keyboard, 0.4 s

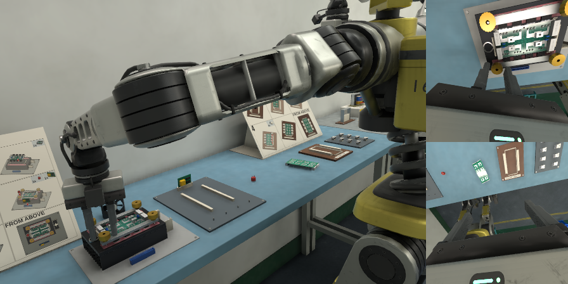R 393 66 1056, 0 100 0, 75 0 66, 110. L -254 348 578, 1 100 -1, 95 0 31, 31. Base. Camera 428, -2 28 96, 100 7 0

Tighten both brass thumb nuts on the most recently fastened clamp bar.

L> f2 q4
